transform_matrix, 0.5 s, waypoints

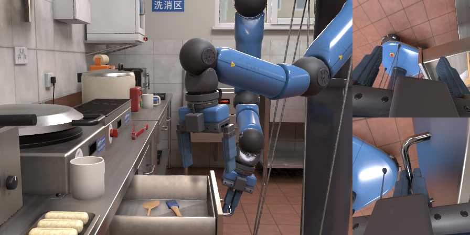R 320 -97 42, 20 -21 -96, 68 -67 29, 10. L 627 93 279, -12 3 -99, 20 -98 -5, 94. Camera 1223 635 493, -67 -72 -14, -73 68 0
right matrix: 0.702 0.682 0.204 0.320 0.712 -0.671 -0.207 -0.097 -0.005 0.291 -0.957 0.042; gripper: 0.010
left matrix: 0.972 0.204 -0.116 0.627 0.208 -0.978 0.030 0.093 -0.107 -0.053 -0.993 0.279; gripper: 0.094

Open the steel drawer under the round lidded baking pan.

right matrix: 0.705 0.689 0.168 0.295 0.709 -0.685 -0.167 -0.072 0.000 0.237 -0.971 0.040; gripper: 0.000
left matrix: 0.972 0.203 -0.115 0.627 0.208 -0.978 0.029 0.093 -0.107 -0.052 -0.993 0.279
